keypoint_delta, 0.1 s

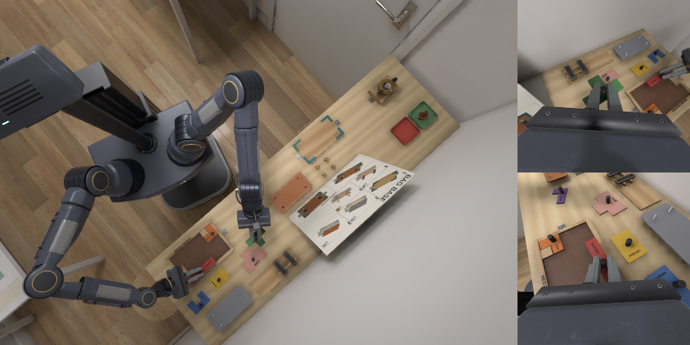R -233 1207 -288, 73 64 23, 30 1 -95, 12. L -3 1067 -130, 7 66 -75, -100 0 -10, 12. Base. Camera 1256, 1 100 10, 100 -1 0

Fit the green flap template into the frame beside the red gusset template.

R500509501504501487496500511 L500500500512500501488500499 B500500500
